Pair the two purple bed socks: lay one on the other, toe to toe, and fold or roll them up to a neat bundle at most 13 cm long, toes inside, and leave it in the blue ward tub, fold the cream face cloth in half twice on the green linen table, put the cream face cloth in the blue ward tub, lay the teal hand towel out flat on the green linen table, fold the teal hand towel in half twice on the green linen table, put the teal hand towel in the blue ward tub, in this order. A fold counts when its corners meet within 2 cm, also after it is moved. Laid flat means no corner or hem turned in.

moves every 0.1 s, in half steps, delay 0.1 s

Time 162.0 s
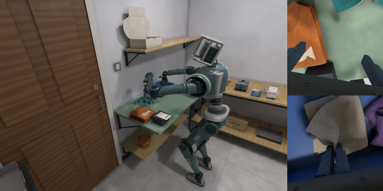C525 R555692679495599513566493575006e627625647 L509663572501600500591499542110e516616497

hold
hold
hold
R502496503502502499500
R511474519505506493500
R520452537509508488500
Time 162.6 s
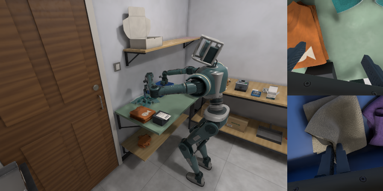C525 R555691680496599514567492574006e627624647 L509663572501600500591499542110e516616497

R516454537513510486500
R507476526517512486500
R483506498520510491500
R466532476520508498500
R461544467518506499500
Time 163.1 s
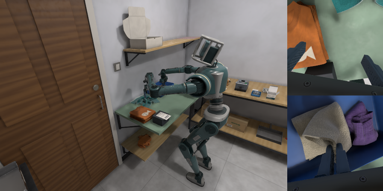C525 R555685685508596528572475565006e621620644 L509663572501600500591499542110e516616497

R466542471518506499500
R480526481512504500500
R494510494
hold
hold
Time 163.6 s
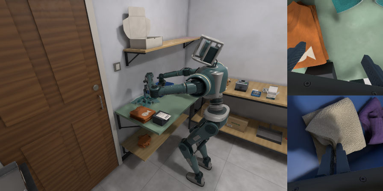C525 R550693680509592537574469560006e615625637 L509663572500600500591499542110e516616497

R490512490504500500500
R480524481507500501500
R484518484505500502500
hold
R501500502
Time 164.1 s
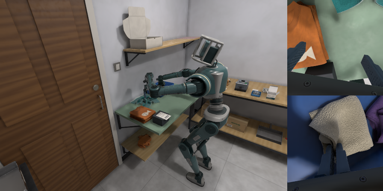C525 R547696677508591540574467559006e612627634 L509663572501600500591499542110e516616497

hold
hold
R499500498500500500528
hold
hold
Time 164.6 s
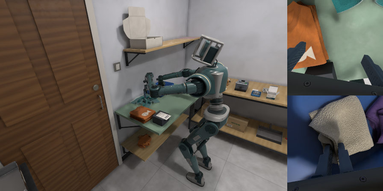C525 R547696677508591540574467559018e612627634 L509663572501600500591499542110e516616497

hold
hold
hold
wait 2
R499496498498500501500
R495480491487502505500
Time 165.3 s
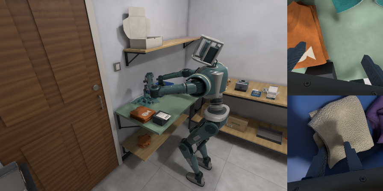C525 R547696677508591540574467559034e612627634 L509663572501600500591499542110e516616497

R491462484475506509500e505472513
R496450480471516514500
R503448480471528514500
R511450483473536513500
R515452485476540511500
